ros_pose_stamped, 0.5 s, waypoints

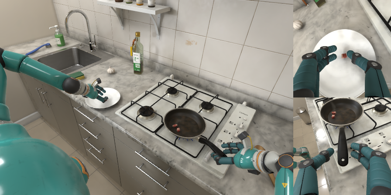R 533 -334 998, 28 71 -65, 93 -37 -1, 40, tips 0 -28 145, 12 29 147, -12 29 147. L 535 316 949, 74 7 -67, -21 -92 -33, 24, tips 0 20 145, 12 -21 146, -12 -21 146. Camera 50 -379 1540, 63 50 -60, 63 -77 1
right_pose: {position: {x: 0.5328, y: -0.3340, z: 0.9975}, orientation: {x: -0.752, y: -0.507, z: -0.345, w: 0.239}}
right_gripper: {position: 0.0397}
right_thumb: {thumb_x: 0.0000, thumb_y: -0.0282, thumb_z: 0.1452}
right_index: {index_x: 0.0115, index_y: 0.0286, index_z: 0.1465}
right_middle: {middle_x: -0.0115, middle_y: 0.0286, middle_z: 0.1465}
left_pose: {position: {x: 0.5345, y: 0.3161, z: 0.9487}, orientation: {x: -0.898, y: 0.168, z: -0.390, w: 0.113}}
left_gripper: {position: 0.0235}
left_thumb: {thumb_x: 0.0000, thumb_y: 0.0200, thumb_z: 0.1449}
left_index: {index_x: 0.0115, index_y: -0.0206, index_z: 0.1461}
left_middle: {middle_x: -0.0115, middle_y: -0.0206, middle_z: 0.1461}

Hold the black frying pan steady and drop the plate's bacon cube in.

right_pose: {position: {x: 0.5345, y: -0.3286, z: 0.9931}, orientation: {x: -0.752, y: -0.507, z: -0.346, w: 0.239}}
right_gripper: {position: 0.0272}
right_thumb: {thumb_x: 0.0000, thumb_y: -0.0215, thumb_z: 0.1450}
right_index: {index_x: 0.0115, index_y: 0.0215, index_z: 0.1463}
right_middle: {middle_x: -0.0115, middle_y: 0.0215, middle_z: 0.1463}
left_pose: {position: {x: 0.5396, y: 0.3178, z: 0.9255}, orientation: {x: -0.897, y: 0.170, z: -0.393, w: 0.109}}
left_gripper: {position: 0.0258}
left_thumb: {thumb_x: 0.0000, thumb_y: 0.0220, thumb_z: 0.1452}
left_index: {index_x: 0.0115, index_y: -0.0210, index_z: 0.1463}
left_middle: {middle_x: -0.0115, middle_y: -0.0210, middle_z: 0.1463}
